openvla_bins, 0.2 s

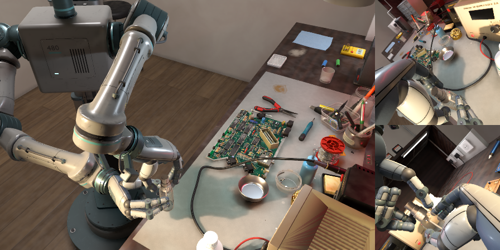R -54 157 716, 100 -6 2, 6 64 -76, 24, tips 17 28 122, 24 67 123, 6 67 123, -8 29 64, -17 31 57. L -52 124 694, 0 77 64, -84 35 -42, 34, tips 15 -24 122, 23 -73 123, 6 -71 123, -8 -29 72, -17 -30 63. Camera 694, 0 -76 -65

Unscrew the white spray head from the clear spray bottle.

128 128 128 128 128 128 25 128 128 128 128 128 128 128 128 128 128 128 128 128 128 128 128 128 128 128 128 128 92 128 128 128 128 129 128 128 128 128 128 128 129 128 128 130
